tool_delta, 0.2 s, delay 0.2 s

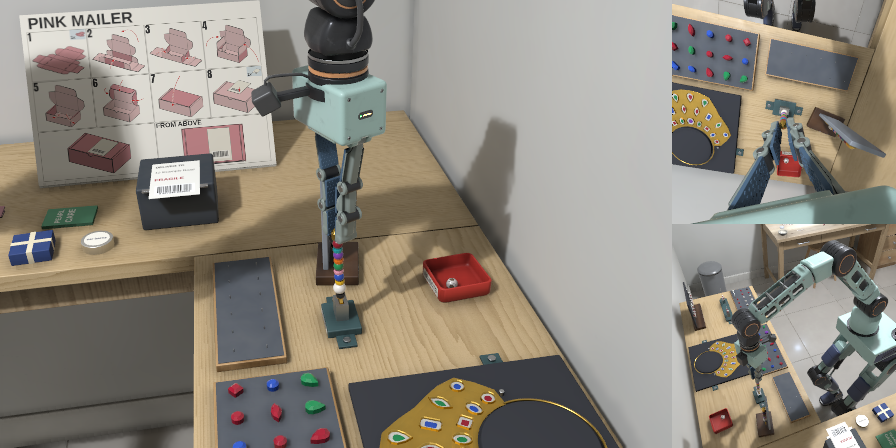R -5 440 721, -1 100 0, -58 0 81, 12. Base. Camera 594, -1 52 85, 100 2 0

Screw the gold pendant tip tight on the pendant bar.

R500500501500500476518 B500500500
